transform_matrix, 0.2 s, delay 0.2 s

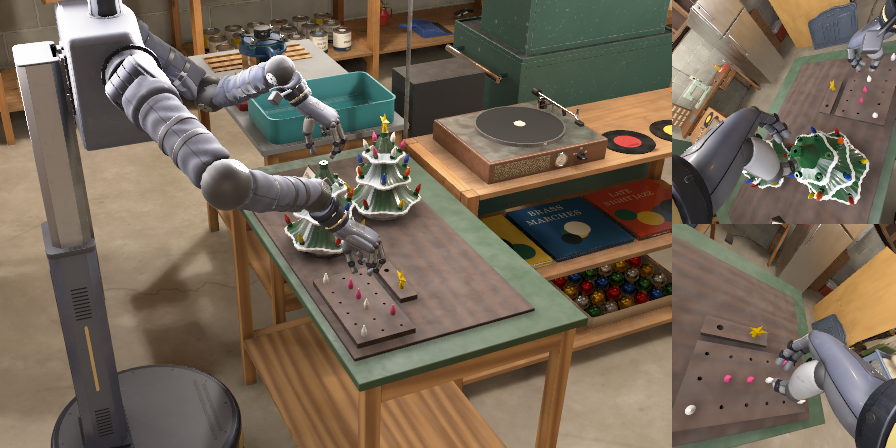R 493 -398 921, 0 0 -100, 93 -38 0, 19, tips 15 30 125, 24 64 126, 6 64 125, -10 40 66, -21 39 59. L 510 -98 1074, 2 1 -100, -82 58 -1, 34, tips 15 -22 124, 24 -71 125, 6 -71 125, -10 -40 66, -21 -39 59. Base. Camera -143 -1928 2037, 30 80 -52, 94 -35 -1
right matrix: 0.377 0.926 -0.002 0.493 0.926 -0.377 -0.004 -0.398 -0.005 -0.001 -1.000 0.921; gripper: 0.019; thumb: 0.015 0.030 0.125; index: 0.024 0.064 0.126; middle: 0.006 0.064 0.125; ring: -0.010 0.040 0.066; little: -0.021 0.039 0.059
left matrix: -0.578 -0.816 0.018 0.510 -0.816 0.578 0.005 -0.098 -0.014 -0.012 -1.000 1.074; gripper: 0.034; thumb: 0.015 -0.022 0.124; index: 0.024 -0.071 0.125; middle: 0.006 -0.071 0.125; ring: -0.010 -0.040 0.066; little: -0.021 -0.039 0.059
base: 0.000 0.000 0.000

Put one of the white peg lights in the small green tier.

right matrix: 0.357 0.934 0.000 0.486 0.934 -0.357 0.004 -0.384 0.004 -0.001 -1.000 0.918; ring: -0.010 0.040 0.065; little: -0.021 0.039 0.058
left matrix: -0.578 -0.816 0.018 0.504 -0.816 0.578 0.005 -0.063 -0.015 -0.011 -1.000 1.099; ring: -0.010 -0.041 0.065
